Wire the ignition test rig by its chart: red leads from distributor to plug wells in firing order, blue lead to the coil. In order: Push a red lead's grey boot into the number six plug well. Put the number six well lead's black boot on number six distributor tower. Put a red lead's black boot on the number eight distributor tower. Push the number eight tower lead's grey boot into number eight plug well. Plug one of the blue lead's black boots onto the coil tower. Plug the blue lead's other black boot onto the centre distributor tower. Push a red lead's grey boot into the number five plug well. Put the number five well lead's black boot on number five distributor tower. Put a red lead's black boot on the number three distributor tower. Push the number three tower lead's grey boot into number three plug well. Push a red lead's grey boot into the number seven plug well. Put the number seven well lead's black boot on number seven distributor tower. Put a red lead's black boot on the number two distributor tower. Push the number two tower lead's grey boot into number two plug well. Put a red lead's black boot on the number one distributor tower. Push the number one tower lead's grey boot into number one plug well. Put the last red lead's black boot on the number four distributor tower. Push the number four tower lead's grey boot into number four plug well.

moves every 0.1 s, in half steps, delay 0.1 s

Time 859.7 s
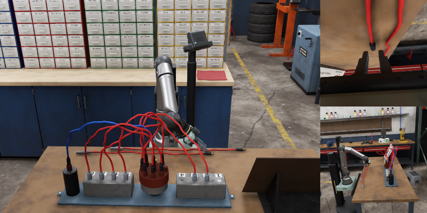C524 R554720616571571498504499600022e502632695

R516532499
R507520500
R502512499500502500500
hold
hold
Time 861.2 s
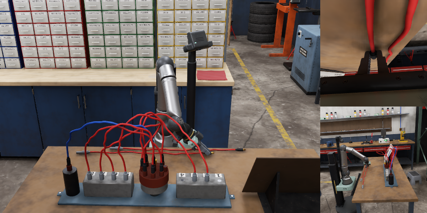C524 R557724616571571497504500600014e504632691

R479450483496492515500
R465448470492486524500
R451452456489480537500
R436458444486474548500
R426462437485470553500
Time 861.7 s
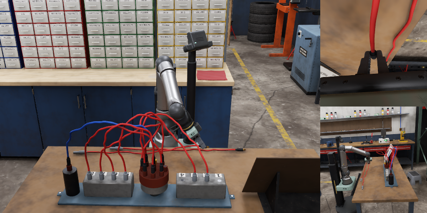C524 R548711608553585500490507599014e503632694

R424462433484468554500
R422462432483468557500
R421460430482468558500
R421458430482468558500
R423454429480468557500
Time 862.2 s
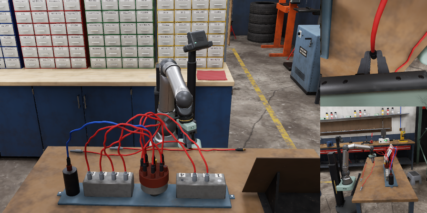C524 R527700589504600493457508590014e508633683

R425450428477468555500
R427446428473468552500
R433442429468468548500
R437440429464468544500
R442448433469470536500
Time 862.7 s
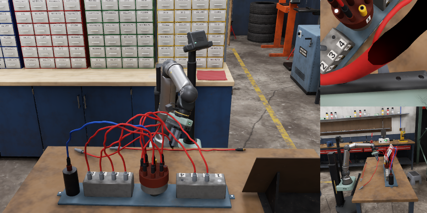C524 R507685570464586465431501573014e511634679

R447464437474476530500
R454486442482484520500
R460506448490490510500
R467516455
R473518463497498502500
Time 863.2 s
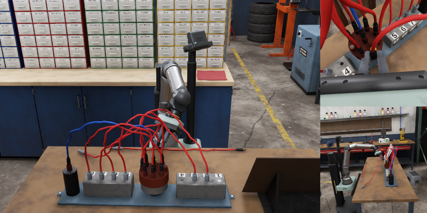C524 R494680554456571444420499561014e510634678

R480514475
R487508485
hold
R499502498
R500502500
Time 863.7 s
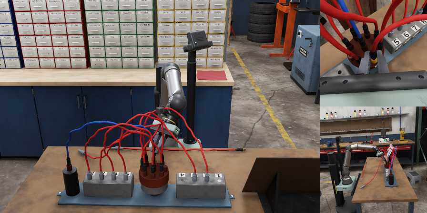C524 R490682549456570443420499560014e511635673

hold
hold
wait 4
R502502499499500503500
R502508499498500504500
R502516499498500504500
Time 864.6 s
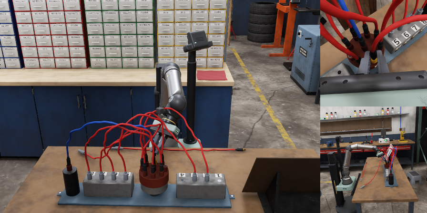C524 R490682549456569443420499560014e511636673

R501522502
R503524501
R500526500
R500526500
R500530500
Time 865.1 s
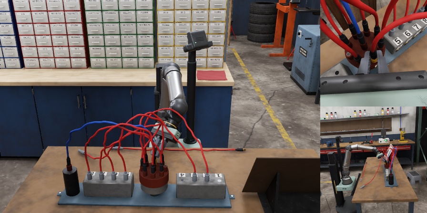C524 R490686549454567441420498560014e512635673

hold
hold
hold
R500514500
R500508500
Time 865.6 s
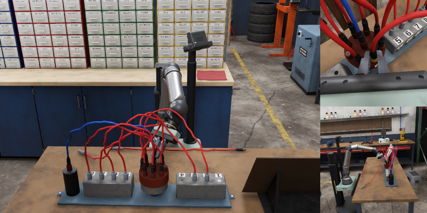C524 R490687549454566441420499560014e512635673

R501500502
R501496502
R501494502
hold
hold
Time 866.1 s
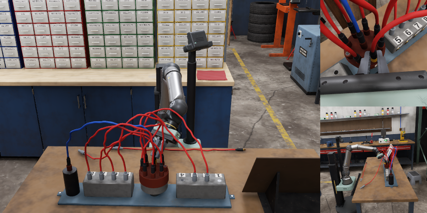C524 R490687548455568442420498560014e512636672

hold
hold
R500500500
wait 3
R500500500500500500510
R500500500500500500508
